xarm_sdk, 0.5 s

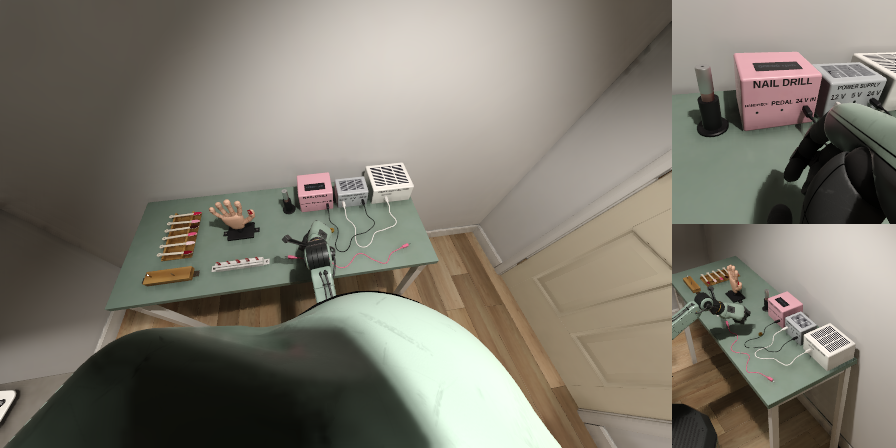R 444 323 75, 0 50 -87, 100 0 0, 14, tips 22 33 129, 23 80 130, 8 52 89, -13 49 79. Base. Head 25 56. Camera 94 31 834, 51 24 -83, 43 -90 0
arm.set_servo_cartesian([443.7, 323.2, 75.3, 179.9, -29.8, 90.0])
arm.set_gripper_position(106)
arm.move_thumb(22.3, 32.7, 128.7)
arm.move_index(23.4, 79.9, 130.5)
arm.move_middle(8.3, 52.5, 89.1)
arm.move_ring(-13.5, 48.8, 79.4)
base.move(0.0, 0.0, 0.0)
head.move(25.4, 56.0)

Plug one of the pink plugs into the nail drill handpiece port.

arm.set_servo_cartesian([392.0, 331.4, 42.8, 180.1, -30.1, 105.1])
arm.set_gripper_position(103)
arm.move_thumb(22.4, 32.9, 128.8)
arm.move_middle(8.4, 52.5, 89.2)
arm.move_ring(-13.5, 48.8, 79.1)
head.move(25.3, 56.0)
